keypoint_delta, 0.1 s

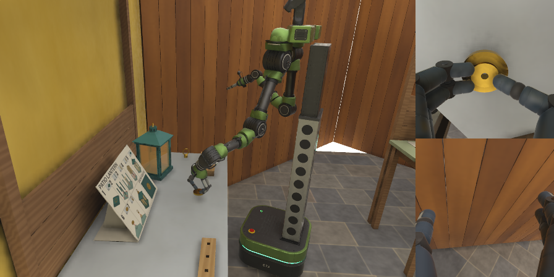R 233 477 2353, -37 37 85, 80 -33 50, 126, tips 0 -75 146, 12 74 147, -12 74 147. L -28 826 1315, 0 100 0, -82 0 57, 20, tips 0 18 129, 12 -20 131, -12 -19 131. Base. Camera 875, 1 37 93, 100 -2 0

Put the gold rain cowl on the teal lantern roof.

R500500500500500500500500500i500500500m500500500 L487458511511499495486499510t500489493i500510496m500509495 B500500500
